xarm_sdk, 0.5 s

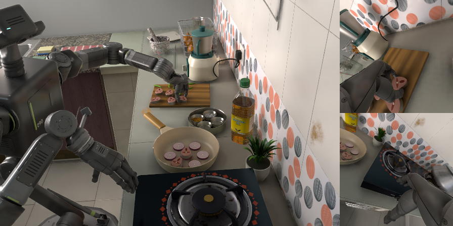R 434 -244 985, 0 0 -100, 100 0 0, 96, tips 15 -12 123, 21 106 124, 4 106 125, -13 107 122, -28 104 102. L 490 486 829, 0 0 -100, -44 -90 0, 20, tips 15 -21 124, 15 -70 125, 6 -43 72, -10 -41 64, -21 -40 58. Base. Camera 763 -859 1631, -21 81 -54, 98 20 -7
right.set_servo_cartesian([433.9, -244.0, 984.7, -179.9, 0.0, 90.0])
right.set_gripper_position(850)
right.move_thumb(14.9, -12.0, 123.1)
right.move_index(21.1, 105.6, 124.2)
right.move_middle(3.9, 106.3, 125.3)
right.move_ring(-12.6, 106.7, 121.6)
right.move_little(-28.2, 104.3, 102.2)
left.set_servo_cartesian([489.9, 485.5, 829.2, 180.0, 0.1, -26.2])
left.set_gripper_position(181)
left.move_thumb(15.2, -21.3, 124.0)
left.move_index(14.8, -70.3, 125.3)
left.move_middle(6.1, -43.1, 72.0)
left.move_ring(-9.6, -40.6, 63.7)
left.move_little(-21.0, -39.5, 57.6)
base.move(0.0, 0.0, 0.0)

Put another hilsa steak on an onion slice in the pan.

right.set_servo_cartesian([433.8, -244.1, 984.8, -179.9, 0.0, 90.0])
left.set_servo_cartesian([489.6, 485.5, 861.2, 180.0, 0.0, -26.2])
left.set_gripper_position(50)
left.move_thumb(15.2, -24.5, 123.5)
left.move_index(15.0, -66.4, 124.7)
left.move_middle(6.8, -43.1, 70.8)
left.move_ring(-9.6, -40.6, 63.2)
left.move_little(-21.1, -39.5, 56.3)
base.move(0.0, 0.1, 0.0)
